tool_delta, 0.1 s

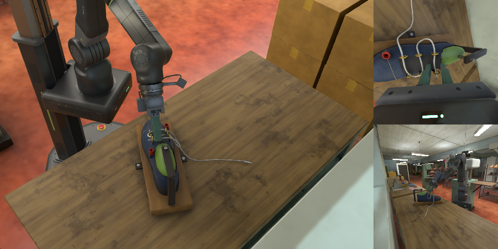R -57 808 699, 12 83 -54, 18 -56 -81, 23. Camera 946, 3 74 68, 100 -3 0

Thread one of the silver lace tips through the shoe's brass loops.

R485500502
